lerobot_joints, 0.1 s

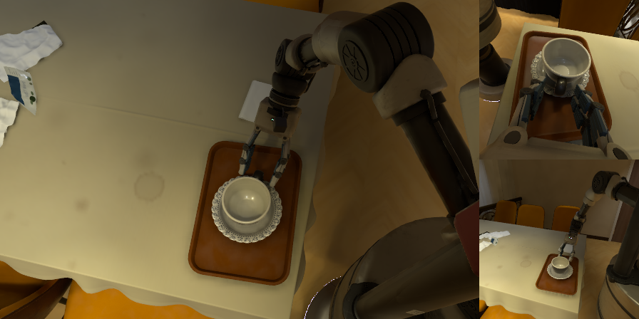R joints -40 66 85 37 66 24, 255 376 819, -69 13 -71, 18 98 0, 60. Torso joints 78. Camera -139 312 1813, 38 11 -92, 22 -97 -2
{"j1.pos": -40.4, "j2.pos": 66.5, "j3.pos": 84.6, "j4.pos": 36.7, "j5.pos": 66.1, "j6.pos": 23.8, "grip.pos": 50, "t1.pos": 78.4}

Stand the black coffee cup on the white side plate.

{"j1.pos": -39.8, "j2.pos": 65.7, "j3.pos": 84.4, "j4.pos": 36.0, "j5.pos": 67.1, "j6.pos": 24.2, "grip.pos": 83, "t1.pos": 78.4}
